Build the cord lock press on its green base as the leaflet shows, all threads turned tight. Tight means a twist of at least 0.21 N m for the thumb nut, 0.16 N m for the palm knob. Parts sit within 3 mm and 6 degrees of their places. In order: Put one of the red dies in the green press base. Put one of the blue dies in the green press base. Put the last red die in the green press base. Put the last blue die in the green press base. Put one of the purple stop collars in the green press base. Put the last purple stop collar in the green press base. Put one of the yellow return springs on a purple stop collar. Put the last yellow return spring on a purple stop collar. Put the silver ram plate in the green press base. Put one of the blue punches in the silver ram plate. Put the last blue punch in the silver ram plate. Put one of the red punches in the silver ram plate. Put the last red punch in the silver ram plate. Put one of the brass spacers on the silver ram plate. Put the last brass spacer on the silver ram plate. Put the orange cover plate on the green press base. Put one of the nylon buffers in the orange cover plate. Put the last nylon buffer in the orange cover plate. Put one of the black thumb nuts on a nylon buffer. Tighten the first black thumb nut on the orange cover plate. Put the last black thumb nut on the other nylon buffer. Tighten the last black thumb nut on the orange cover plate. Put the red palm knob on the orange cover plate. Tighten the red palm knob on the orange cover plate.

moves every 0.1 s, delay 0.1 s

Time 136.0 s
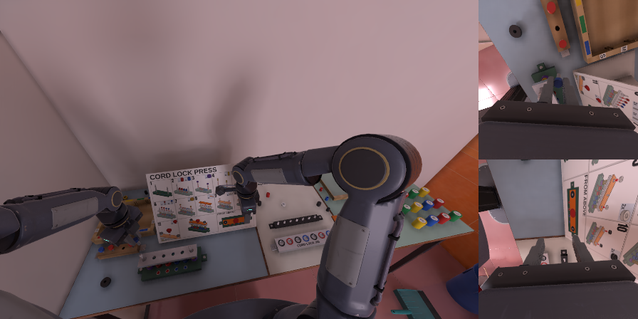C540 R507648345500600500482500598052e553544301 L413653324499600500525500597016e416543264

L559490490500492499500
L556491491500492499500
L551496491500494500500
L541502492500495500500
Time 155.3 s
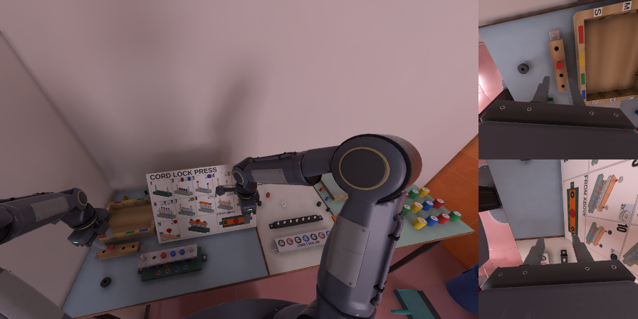C540 R507648345500600500482500598052e553544301 L380660326500600500508500600031e405551271

L497507500
L500502500
hold
hold
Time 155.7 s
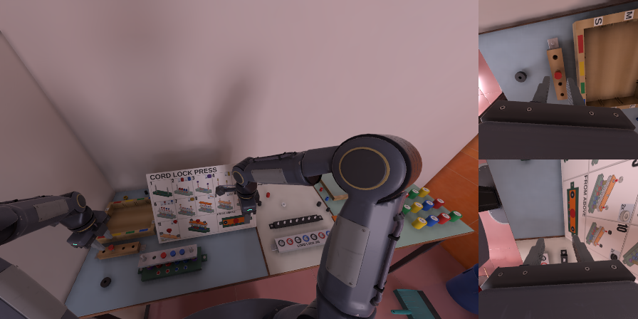C540 R507648345500600500482500598052e553544301 L377664326500600500508500600031e404553274

hold
hold
L501508499
L501516499
L501520498
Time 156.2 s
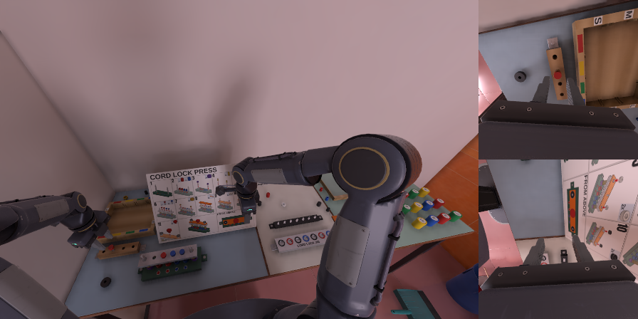C540 R507648345500600500482500598052e553544301 L377665327500600500508500600031e403554274

L501517499
L501513499
L501508499
hold
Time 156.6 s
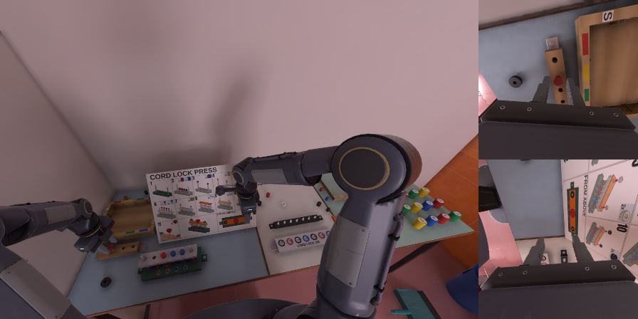C540 R507648345500600500482500598052e553544301 L378673326500600500508500600031e402557278

hold
hold
L500499500500500500469
hold
hold
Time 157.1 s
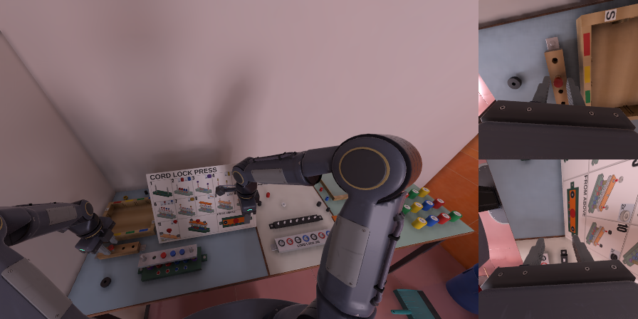C540 R507648345500600500482500598052e553544301 L378674326500600500508500600031e401557278

L501499499
hold
hold
hold
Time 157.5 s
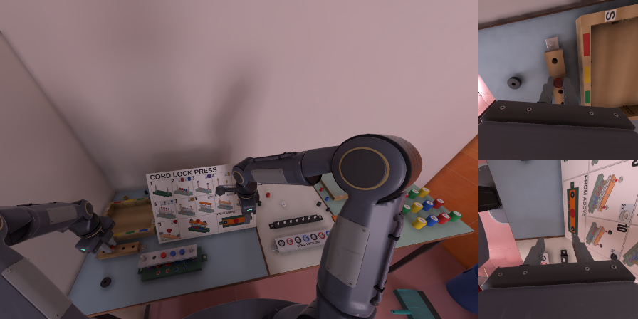C540 R507648345500600500482500598052e553544301 L378674326500600500508500600016e401558278

hold
L501488499
L502476499
L510466499
L520461500
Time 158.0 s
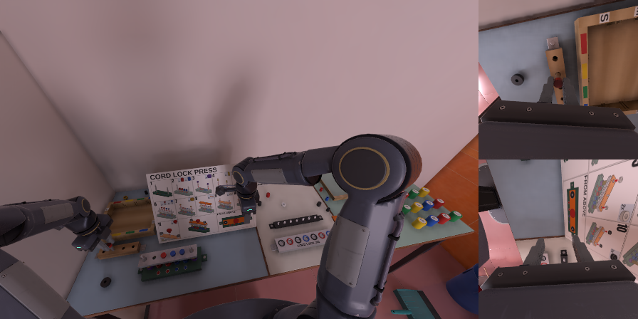C540 R507648345500600500482500598052e553544301 L378668326500600500508500600016e403555276

L530463507
L537471513
L544480509
L549486498
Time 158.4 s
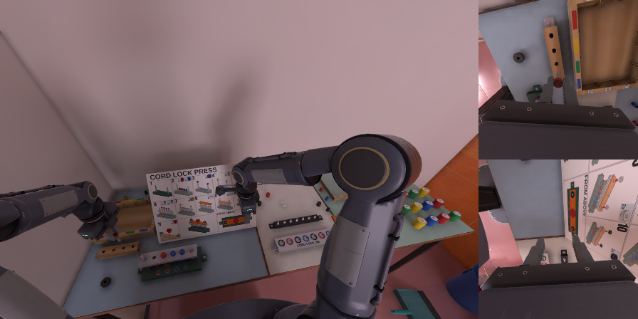C540 R507648345500600500482500598052e553544301 L390654330500600500508500600016e409549270

L550488485
L547489478
L546491474
L544494473
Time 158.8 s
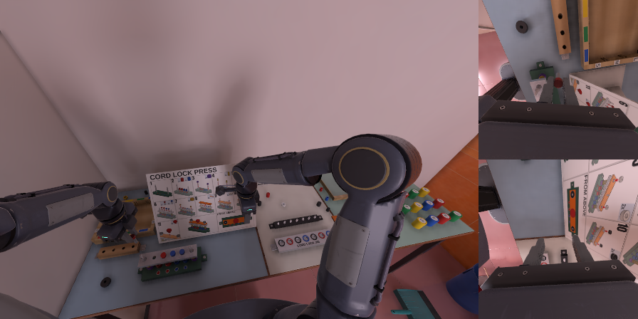C540 R507648345500600500482500598052e553544301 L410650324500600500508500600016e416543263

L538497476
L531501480
L521505487
L512508492
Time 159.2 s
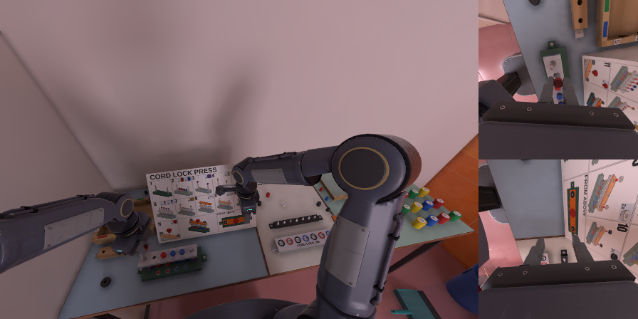C540 R507648346500600500482500598052e553544301 L425649315500600500508500600016e418540255

L505506496
L502502498
hold
hold
L500505500
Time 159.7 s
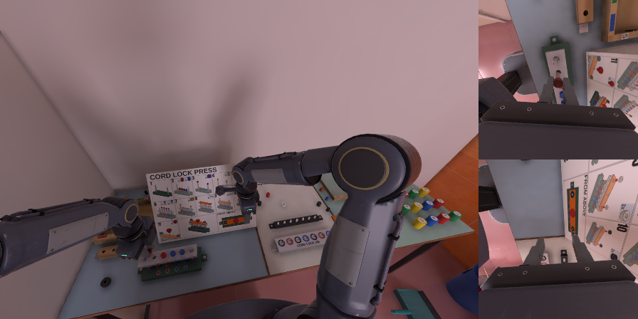C540 R507648346500600500482500598052e553544301 L427651313500600500508500600016e419540256

L501511500
L501513500
L500512500e496504510
L500515499
